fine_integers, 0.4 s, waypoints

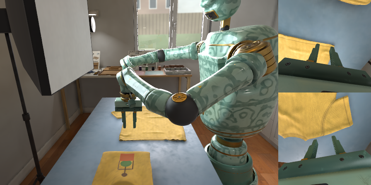R 549 -239 101, 0 0 -100, 93 37 -1, 44. L 512 146 94, 0 -1 -100, 100 1 0, 32. Base. Camera 439 844 461, 4 -95 -30, -100 -3 -2
54919,-23939,10054,-17583,-26028,95,4423,51218,14633,9428,22028,22297,-10,3188,0,0,0

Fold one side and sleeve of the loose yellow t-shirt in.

62486,-18953,3974,-15487,-27377,112,4423,55221,11429,4289,22067,22337,-58,3188,1,1,0
